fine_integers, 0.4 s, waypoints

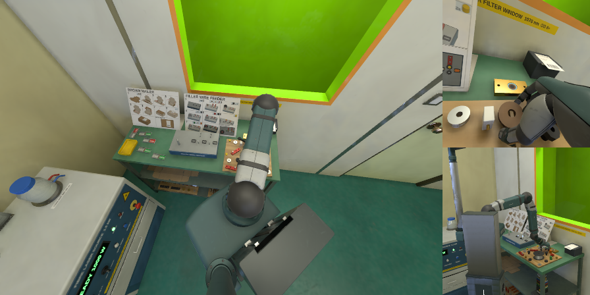R 422 -404 877, 35 8 -93, 22 -97 0, 34, tips 15 13 124, 15 80 125, 6 44 74. Base. Head -35 56. Camera -2 132 1797, 46 -32 -83, -57 -82 0
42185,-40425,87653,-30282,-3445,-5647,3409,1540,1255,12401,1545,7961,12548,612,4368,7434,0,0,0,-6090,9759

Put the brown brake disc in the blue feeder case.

42154,-40413,87526,-30272,-3456,-5650,3266,1539,1135,12401,1548,7321,12554,601,4335,7462,3,-1,-2,-6045,9757
